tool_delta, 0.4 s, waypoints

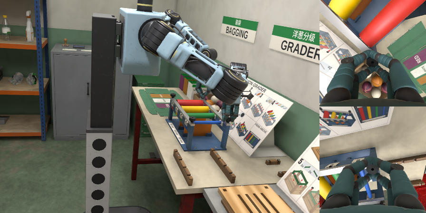R 353 466 1174, 1 100 0, 3 0 -100, 0, tips 20 -4 129, 19 3 129, -19 4 129, -19 -2 129. L 283 464 1487, 0 100 0, -86 0 50, 0, tips 20 -2 127, 19 -10 133, -19 0 127, -19 7 132. Base. Camera 620, 3 35 94, 100 -10 0

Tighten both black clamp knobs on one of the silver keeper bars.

R500499500500500499501t499506496i500489493m500489493r500509494 L501500500500500500500t499498498i500520489m500508495r500482490 B500500500
